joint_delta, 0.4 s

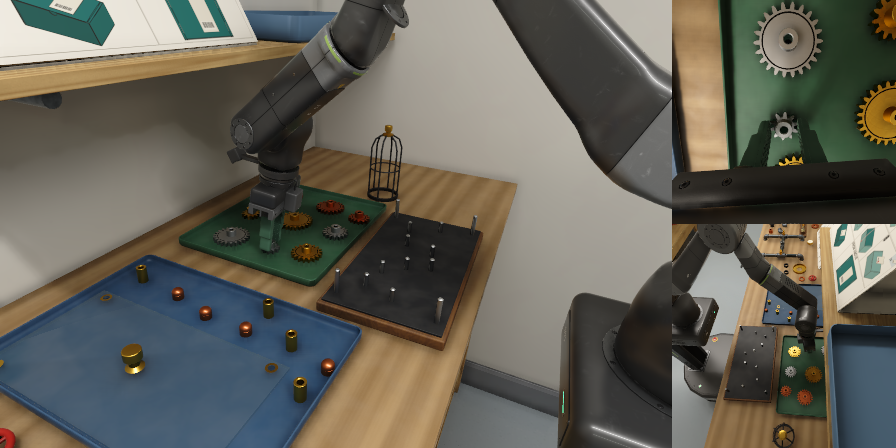R joints 5 60 70 3 42 -14, 675 -112 28, 14 2 -99, 13 -99 0, 30. Torso joints 465. Camera 263 483 428, 38 -81 -45, -90 -44 4

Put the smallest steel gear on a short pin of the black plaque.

R500500500500501500470
